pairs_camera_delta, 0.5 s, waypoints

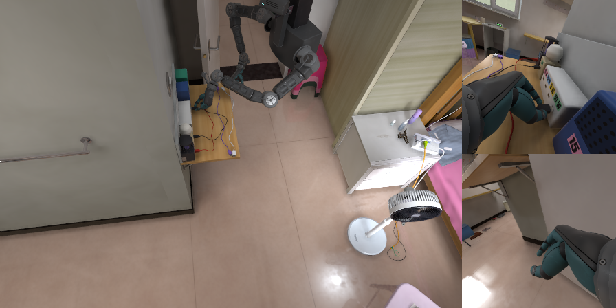R 65 -504 2380, 31 92 25, -91 36 -22, 14, tips 15 27 124, 15 68 126, 6 43 74, -10 40 66. L -208 -282 1900, -74 51 43, -29 -83 48, 7, tips 15 -31 124, 16 -60 125, 7 -44 63, -10 -43 56. Base. Camera 2357, 1 -50 -87

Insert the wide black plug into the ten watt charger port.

R: position x=-1 y=+0 z=+0 grip=+1 thumb thumb_x=+0 thumb_y=-1 thumb_z=+0 index index_x=-1 index_y=+0 index_z=+0 middle middle_x=+0 middle_y=+0 middle_z=+0 ring ring_x=+0 ring_y=+0 ring_z=+0 | L: position x=-3 y=-1 z=-1 grip=-7 thumb thumb_x=+2 thumb_y=-12 thumb_z=-3 index index_x=+2 index_y=+13 index_z=-4 ring ring_x=+0 ring_y=+0 ring_z=+0 | base forward=+0 left=+0 turn_left=+0.0
